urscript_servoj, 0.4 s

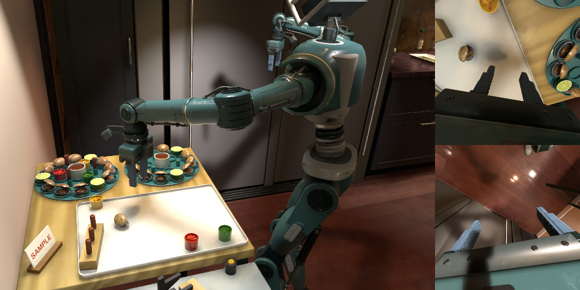R joints 43 97 -28 114 -79 101 -159, 324 -451 258, 0 0 -100, 0 100 0, 110. L joints 97 77 -110 85 -87 78 12, 431 508 100, -1 0 -100, 8 -100 0, 50. Torso joints 454. Base. Camera -159 1307 671, 36 -83 -42, -91 -41 4
servoj([0.7556, 1.6948, -0.4968, 1.9919, -1.3776, 1.7710, -2.7743]) # right
rq_move(0) # right
servoj([1.6880, 1.3373, -1.9112, 1.4753, -1.5187, 1.3567, 0.2070]) # left
rq_move(139) # left
set_torso([0.454])
set_base([0.000, 0.000, 0.0000])

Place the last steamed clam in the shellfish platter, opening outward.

servoj([0.7560, 1.6922, -0.4940, 1.9908, -1.3785, 1.7752, -2.7735]) # right
servoj([1.6686, 1.3389, -1.9643, 1.1699, -1.4381, 1.3116, -0.4028]) # left
